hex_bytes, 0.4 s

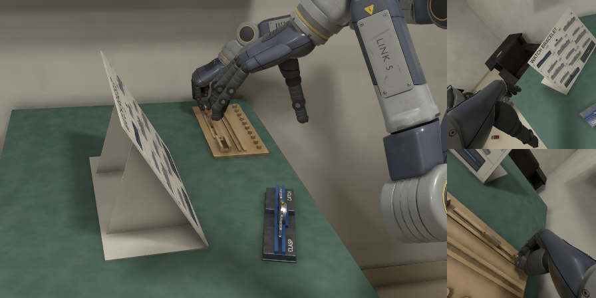R -29 641 1586, -4 99 17, -98 0 -22, 0, tips 15 39 125, 16 55 126, 6 44 68, -10 40 60, -21 40 55. L 65 334 812, 0 100 0, 99 0 -16, 96, tips 15 12 123, 21 -106 124, 4 -106 125, -13 -107 122, -28 -104 102. Base. Camera 676, 1 44 90, 100 -3 0

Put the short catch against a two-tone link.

8967E65DD80580382DFFE800800800800800800800800800800800800800800800800800800800800800000800800800800800800800800800800800800800800800800800800
